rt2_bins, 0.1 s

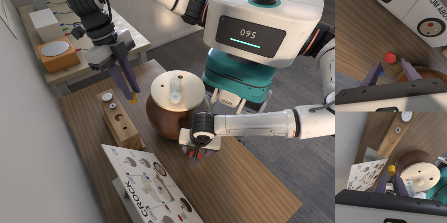R 481 -225 1032, 1 31 -95, -100 1 -1, 24. L 434 -1 774, -17 -6 -98, 35 -94 0, 72. Base. Camera 748 75 1441, -51 -33 -80, -53 85 -1

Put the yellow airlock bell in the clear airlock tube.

0 114 140 139 129 128 139 254 128 128 128 128 128 128 112 128 128 128
